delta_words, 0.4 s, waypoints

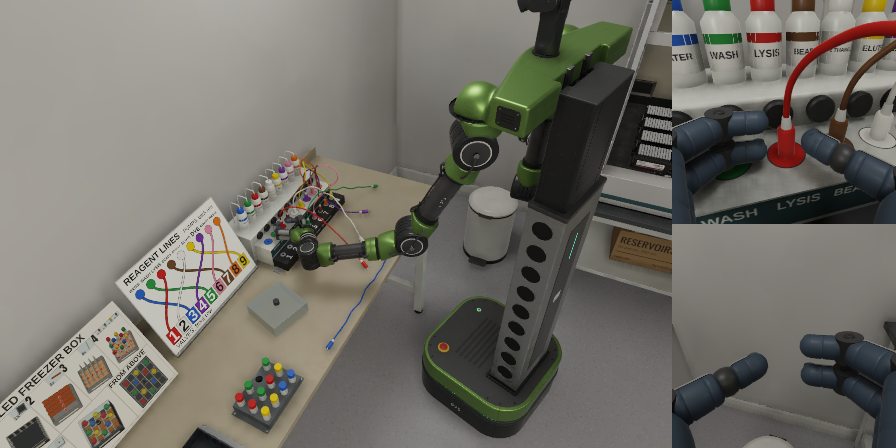R 739 1191 1934, 22 6 97, 97 -8 -21, 22, tips 0 -20 130, 12 19 131, -12 19 131. L -291 1221 1391, -73 7 68, 68 10 73, 22, tips 0 21 129, 12 -19 130, -12 -19 131. Base. Camera 2121, -5 67 74, 100 7 0

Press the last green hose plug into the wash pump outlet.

R right 0 tipaway 0 open 1t500500500i500500500m500500500 L right 47 up 40 near 92 tipnear 3 tipleft 6t500501500i500499500m500500500 B500500500
